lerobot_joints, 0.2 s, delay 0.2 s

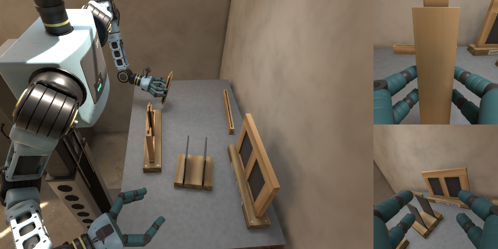R joints -37 -1 67 127 -64 90 -145, 267 -370 357, 80 58 -15, 52 -80 -30, 59, tips 19 -38 131, 19 38 131, -19 38 131, -19 -38 131. L joints -39 83 -42 107 81 61 73, 310 369 149, 93 -23 -27, -22 -97 7, 37, tips 18 26 130, 19 -28 131, -19 -28 131, -19 26 130. Torso joints 881. Base. Camera 324 -608 880, 8 70 -71, 100 -8 3
{"right_j1.pos": -36.6, "right_j2.pos": -0.9, "right_j3.pos": 67.0, "right_j4.pos": 127.4, "right_j5.pos": -64.3, "right_j6.pos": 89.5, "right_j7.pos": -144.9, "right_grip.pos": 53, "right_thumb_x.pos": 18.6, "right_thumb_y.pos": -37.5, "right_thumb_z.pos": 130.9, "right_index_x.pos": 18.6, "right_index_y.pos": 37.8, "right_index_z.pos": 131.2, "right_middle_x.pos": -18.6, "right_middle_y.pos": 37.8, "right_middle_z.pos": 131.2, "right_ring_x.pos": -18.6, "right_ring_y.pos": -37.8, "right_ring_z.pos": 131.2, "left_j1.pos": -39.5, "left_j2.pos": 83.4, "left_j3.pos": -42.0, "left_j4.pos": 107.4, "left_j5.pos": 81.0, "left_j6.pos": 60.8, "left_j7.pos": 72.5, "left_grip.pos": 33, "left_thumb_x.pos": 18.5, "left_thumb_y.pos": 25.8, "left_thumb_z.pos": 129.9, "left_index_x.pos": 18.6, "left_index_y.pos": -27.6, "left_index_z.pos": 130.8, "left_middle_x.pos": -18.6, "left_middle_y.pos": -27.6, "left_middle_z.pos": 131.0, "left_ring_x.pos": -18.6, "left_ring_y.pos": 25.9, "left_ring_z.pos": 130.4, "t1.pos": 881.2, "forward.pos": 0.0, "left.pos": 0.0, "turn_left.pos": 0.0}

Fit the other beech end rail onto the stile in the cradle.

{"right_j1.pos": -36.5, "right_j2.pos": -0.9, "right_j3.pos": 67.0, "right_j4.pos": 127.3, "right_j5.pos": -64.3, "right_j6.pos": 89.5, "right_j7.pos": -145.0, "right_grip.pos": 53, "right_thumb_x.pos": 18.6, "right_thumb_y.pos": -37.7, "right_thumb_z.pos": 130.9, "right_index_x.pos": 18.6, "right_index_y.pos": 38.2, "right_index_z.pos": 131.2, "right_middle_x.pos": -18.6, "right_middle_y.pos": 38.2, "right_middle_z.pos": 131.2, "right_ring_x.pos": -18.6, "right_ring_y.pos": -38.2, "right_ring_z.pos": 131.2, "left_j1.pos": -42.8, "left_j2.pos": 65.4, "left_j3.pos": -45.5, "left_j4.pos": 107.8, "left_j5.pos": 73.1, "left_j6.pos": 77.3, "left_j7.pos": 57.1, "left_grip.pos": 20, "left_thumb_x.pos": 18.5, "left_thumb_y.pos": 2.7, "left_thumb_z.pos": 121.9, "left_index_x.pos": 18.6, "left_index_y.pos": 10.4, "left_index_z.pos": 112.8, "left_middle_x.pos": -18.6, "left_middle_y.pos": 11.4, "left_middle_z.pos": 112.9, "left_ring_x.pos": -18.6, "left_ring_y.pos": -10.1, "left_ring_z.pos": 114.4, "t1.pos": 881.3, "forward.pos": 0.1, "left.pos": -0.1, "turn_left.pos": 0.0}
